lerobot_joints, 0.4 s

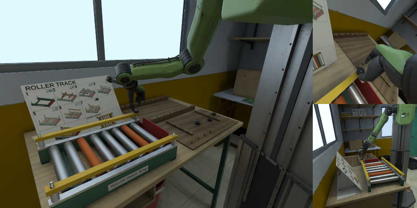R joints -9 35 94 -109 123, 279 -482 148, -5 -8 -100, -56 -82 9, 25, tips 16 19 125, 15 74 125, 7 44 74, -10 40 66. Torso joints 921. Base. Camera 336 304 445, -19 -92 -34, -98 19 4
{"j1.pos": -9.2, "j2.pos": 35.4, "j3.pos": 94.0, "j4.pos": -108.7, "j5.pos": 122.5, "grip.pos": 26, "thumb_x.pos": 15.6, "thumb_y.pos": 18.6, "thumb_z.pos": 124.7, "index_x.pos": 14.9, "index_y.pos": 74.2, "index_z.pos": 124.9, "middle_x.pos": 6.7, "middle_y.pos": 43.7, "middle_z.pos": 73.7, "ring_x.pos": -9.8, "ring_y.pos": 40.3, "ring_z.pos": 65.6, "t1.pos": 921.4, "forward.pos": 0.0, "left.pos": 0.0, "turn_left.pos": 0.0}

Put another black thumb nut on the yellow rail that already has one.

{"j1.pos": -9.0, "j2.pos": 35.7, "j3.pos": 95.1, "j4.pos": -110.4, "j5.pos": 122.2, "grip.pos": 27, "thumb_x.pos": 15.6, "thumb_y.pos": 18.0, "thumb_z.pos": 124.6, "index_x.pos": 14.8, "index_y.pos": 74.8, "index_z.pos": 124.9, "middle_x.pos": 6.7, "middle_y.pos": 43.7, "middle_z.pos": 73.8, "ring_x.pos": -9.8, "ring_y.pos": 40.3, "ring_z.pos": 65.7, "t1.pos": 921.4, "forward.pos": 0.0, "left.pos": 0.0, "turn_left.pos": 0.0}
